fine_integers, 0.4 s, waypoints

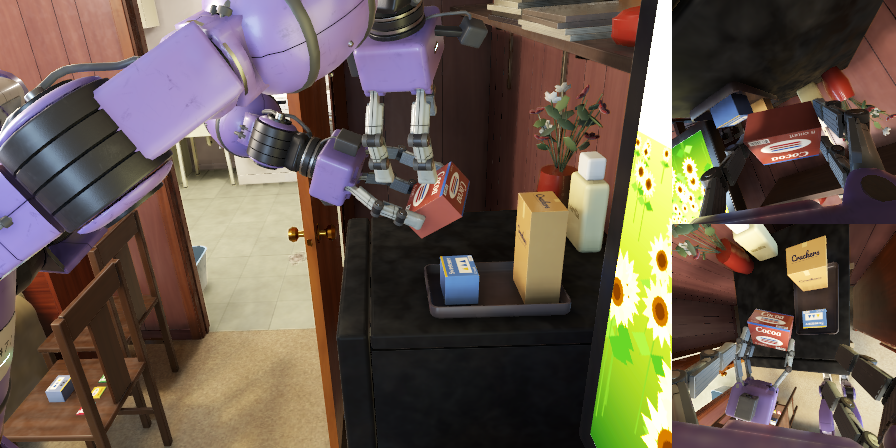R 691 31 1371, 19 34 -92, -37 -84 -39, 124. L 706 110 1260, 89 -26 -38, 36 90 23, 91. Camera 576 -625 1565, 0 91 -41, 100 -4 -9
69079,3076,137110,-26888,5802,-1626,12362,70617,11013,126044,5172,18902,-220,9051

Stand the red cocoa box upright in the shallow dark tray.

70176,4778,137366,-26425,6146,-1038,12364,69541,10385,127639,6190,16175,-199,8794
